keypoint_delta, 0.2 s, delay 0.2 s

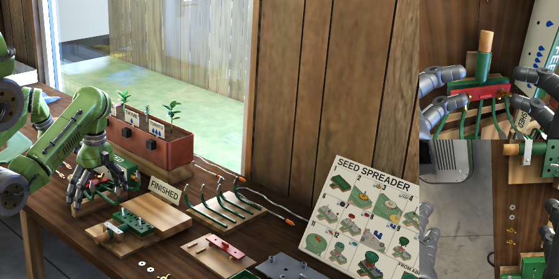R -277 739 1343, 0 100 2, 73 -2 69, 126, tips 18 -74 147, 18 74 147, -18 74 147, -18 -74 147. L -465 843 1770, 31 91 27, 60 -41 69, 49, tips 18 32 132, 18 -33 132, -18 -33 132, -18 33 132. Base. Camera 1798, 1 40 92, 100 -2 0

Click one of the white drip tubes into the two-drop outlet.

R500500500 L502525497507499492501498510t500500500i500501500m500501500r500499500
